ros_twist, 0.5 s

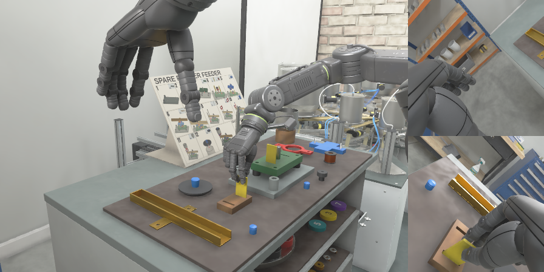R 456 76 71, 0 10 -100, -1 100 10, 1, tips 12 31 105, 21 44 106, 5 45 106, -8 33 55, -18 33 50. L 300 455 324, 0 0 -100, -100 0 0, 81, tips 13 10 103, 18 -89 104, 3 -90 105, -11 -90 102, -24 -88 86. Base. Camera 29 688 397, 64 -71 -29, -75 -67 0

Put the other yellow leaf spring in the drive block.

right_twist: {linear: {x: 0.002, y: -0.031, z: 0.132}, angular: {x: 0.00, y: 0.00, z: 0.00}}
right_gripper: {position: 0.000}
right_thumb: {thumb_x: 0.002, thumb_y: 0.019, thumb_z: -0.009}
right_index: {index_x: -0.004, index_y: -0.008, index_z: -0.006}
right_middle: {middle_x: -0.001, middle_y: -0.008, middle_z: -0.006}
right_ring: {ring_x: 0.000, ring_y: 0.000, ring_z: -0.008}
right_little: {little_x: 0.001, little_y: -0.001, little_z: -0.006}
left_twist: {linear: {x: 0.000, y: 0.000, z: 0.000}, angular: {x: 0.00, y: 0.00, z: 0.00}}
left_gripper: {position: 0.081}
left_thumb: {thumb_x: 0.000, thumb_y: 0.000, thumb_z: 0.000}
left_index: {index_x: 0.000, index_y: 0.000, index_z: 0.000}
left_middle: {middle_x: 0.000, middle_y: 0.000, middle_z: 0.000}
left_ring: {ring_x: 0.000, ring_y: 0.000, ring_z: 0.000}
left_little: {little_x: 0.000, little_y: 0.000, little_z: 0.000}
cmd_vel: {linear: {x: 0.000, y: 0.000}, angular: {z: 0.000}}
